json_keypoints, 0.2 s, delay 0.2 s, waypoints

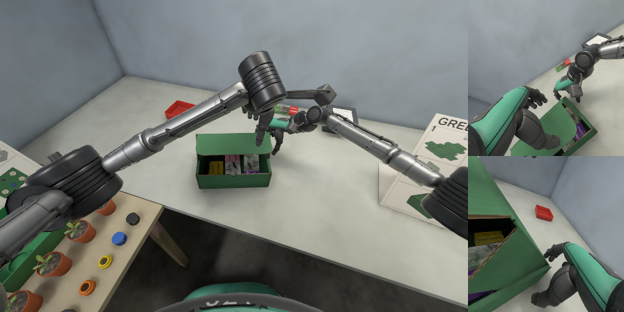R 587 -147 70, -5 26 -96, 80 59 11, 75, tips 15 2 124, 24 92 126, 7 92 125, -10 40 66, -21 39 60. L 475 -91 247, 6 0 -100, -98 16 -6, 74, tips 15 -4 125, 21 -92 126, 4 -93 126, -13 -93 121, -28 -95 107. Base. Head -3 46. Camera 109 -4 576, 64 -4 -76, -5 -100 0
{"right": {"points": [593.6, -177.8, 185.4, 549.2, -175.1, 64.2, 625.1, -118.8, 75.0], "thumb": [14.9, 1.7, 124.5], "index": [23.8, 91.9, 125.6], "middle": [6.7, 91.7, 125.2], "ring": [-10.2, 40.4, 66.0], "little": [-21.4, 38.8, 59.5]}, "left": {"points": [467.5, -91.0, 366.6, 428.6, -83.3, 244.0, 520.9, -98.7, 249.6], "thumb": [14.8, -3.8, 124.9], "index": [20.7, -91.8, 125.8], "middle": [4.0, -93.3, 125.6], "ring": [-12.6, -92.6, 121.4], "little": [-27.9, -94.8, 106.9]}, "base": [0.0, 0.0, 0.000], "head": [-0.052, 0.804]}

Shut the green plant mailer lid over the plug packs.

{"right": {"points": [577.7, -171.1, 175.4, 533.6, -167.8, 54.3, 609.4, -112.5, 65.0], "middle": [5.9, 91.1, 125.2], "ring": [-10.3, 40.5, 65.2], "little": [-21.1, 38.8, 59.5]}, "left": {"points": [480.6, -91.8, 341.8, 436.4, -84.4, 222.1, 523.1, -98.2, 221.5], "thumb": [14.7, -4.3, 124.7], "index": [20.6, -90.5, 125.6], "middle": [4.0, -88.3, 125.6], "ring": [-12.6, -89.0, 121.3], "little": [-27.6, -92.0, 108.5]}, "base": [-0.2, -0.5, 0.000], "head": [-0.067, 0.799]}
